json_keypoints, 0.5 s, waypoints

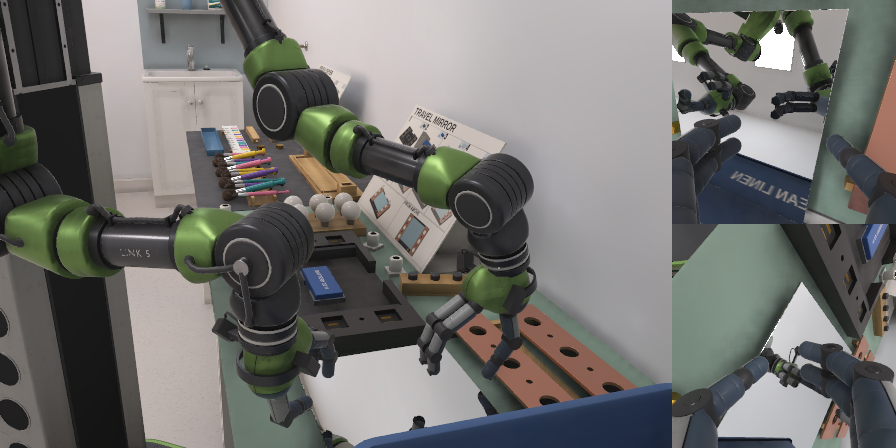R 423 -152 70, 11 63 -76, 14 75 64, 27, tips 0 -23 145, 12 22 147, -12 22 147. L 593 -44 69, -28 -19 -94, 77 55 -34, 78, tips 0 48 146, 12 -47 147, -12 -47 147. Base. Camera 615 -682 505, -28 89 -37, 95 31 3
{"right": {"points": [410.3, -228.4, 161.8, 420.3, -170.0, 54.7, 426.7, -134.3, 85.3], "thumb": [0.0, -22.7, 145.3], "index": [11.5, 21.9, 146.6], "middle": [-11.5, 21.9, 146.6]}, "left": {"points": [626.4, -21.1, 181.7, 630.6, -17.4, 52.2, 555.5, -70.8, 85.3], "thumb": [0.0, 48.2, 145.7], "index": [11.5, -46.9, 146.7], "middle": [-11.5, -46.8, 146.5]}, "base": [0.0, 0.0, 0.000]}

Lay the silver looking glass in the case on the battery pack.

{"right": {"points": [410.4, -224.5, 128.6, 422.1, -167.5, 20.9, 428.5, -131.1, 51.6], "thumb": [0.0, -23.0, 145.4], "index": [11.5, 22.2, 146.7], "middle": [-11.5, 22.2, 146.7]}, "left": {"points": [623.0, -19.6, 158.2, 628.1, -17.1, 28.7, 552.0, -69.7, 61.9], "thumb": [0.0, 48.5, 145.7], "index": [11.5, -47.6, 146.5], "middle": [-11.5, -47.6, 146.4]}, "base": [-0.2, 0.0, 0.000]}
